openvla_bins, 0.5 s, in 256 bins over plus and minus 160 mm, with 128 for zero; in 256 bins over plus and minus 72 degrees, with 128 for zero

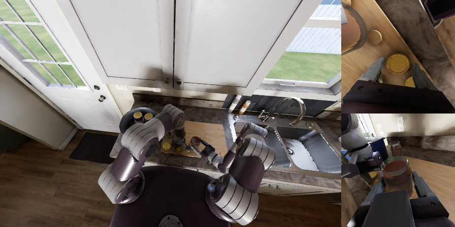R 191 221 831, -59 -44 67, 79 -48 39, 75. L 56 263 894, 0 62 79, -83 44 -34, 75. Base. Camera 904, 0 -62 -78

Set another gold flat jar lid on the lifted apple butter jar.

128 128 128 128 128 128 136 128 130 131 128 128 127 199 128 128 128
